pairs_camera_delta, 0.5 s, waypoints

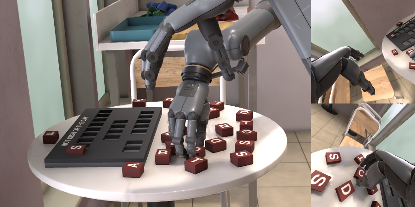R 80 90 1076, 5 96 27, -47 26 -84, 42, tips 17 17 123, 26 76 125, 6 76 125, -13 40 66. L 52 -44 793, 6 96 28, 100 -6 -2, 96, tips 17 13 122, 29 -106 123, 6 -107 125, -18 -107 121. Base. Camera 419, -6 -96 -28

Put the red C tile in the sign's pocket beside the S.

R: position x=-6 y=-9 z=-1 rotation rx=+0.1 ry=+1.2 rz=+0.3 grip=-24 thumb thumb_x=+1 thumb_y=+10 thumb_z=-1 index index_x=-1 index_y=-9 index_z=+0 middle middle_x=+0 middle_y=-8 middle_z=-1 ring ring_x=+0 ring_y=+0 ring_z=+0 | L: position x=+0 y=+0 z=+0 | base forward=+0 left=+0 turn_left=+0.0
